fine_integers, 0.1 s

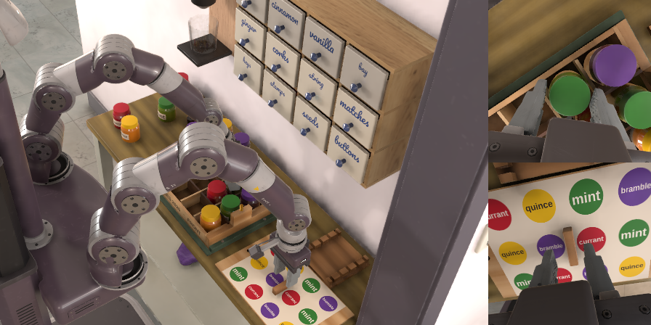R 392 -388 58, 1 1 -100, 0 -100 -1, 36. L 473 -69 72, 25 -23 -94, -69 -72 0, 57. Base. Camera -298 -1073 1357, 45 56 -70, 81 -59 4
39153,-38792,5816,-31353,73,-91,3588,47301,-6853,7203,27608,-11133,4851,5689,0,0,0

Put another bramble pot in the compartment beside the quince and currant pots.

39146,-38801,5821,-31352,73,-91,3588,47295,-6900,7706,27600,-11111,4841,6189,0,-11,-3
